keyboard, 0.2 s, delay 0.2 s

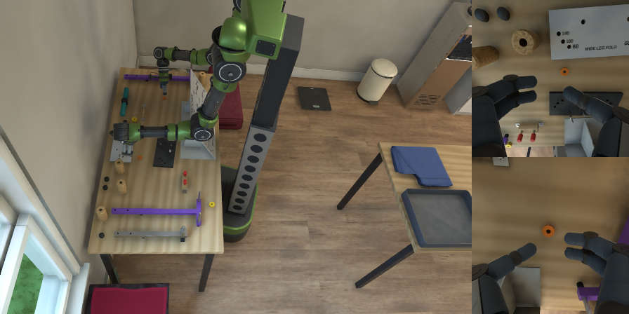R -193 1591 1560, 0 100 0, -21 0 98, 37, tips 0 -27 130, 12 26 131, -12 26 131. L -298 1509 1067, 0 100 0, 10 0 100, 34, tips 0 26 129, 12 -26 130, -12 -26 130. Base. Camera 2446, 12 81 58, 99 -15 0

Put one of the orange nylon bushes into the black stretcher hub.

L> w1 z3
